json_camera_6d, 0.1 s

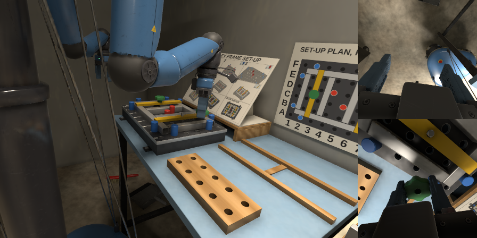R 82 -23 685, -8 94 33, 24 -31 92, 43. L -426 -234 1108, -9 94 34, 81 27 -52, 94. Base. Camera 331, 9 -94 -34
{"right": {"position": [0.082, -0.023, 0.685], "rotation": [-0.968, -0.155, 0.199, 0.239, -0.307, 0.921], "gripper": 0.043}, "left": {"position": [-0.426, -0.234, 1.108], "rotation": [0.576, -0.232, 0.784, 0.812, 0.268, -0.518], "gripper": 0.094}, "base": [0.000, 0.000, 0.000]}

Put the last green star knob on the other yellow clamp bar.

{"right": {"position": [0.037, -0.040, 0.718], "rotation": [-0.996, -0.074, -0.052, -0.024, -0.343, 0.939], "gripper": 0.032}, "left": {"position": [-0.426, -0.234, 1.109], "rotation": [0.576, -0.232, 0.784, 0.812, 0.267, -0.518], "gripper": 0.094}, "base": [0.000, 0.000, 0.000]}
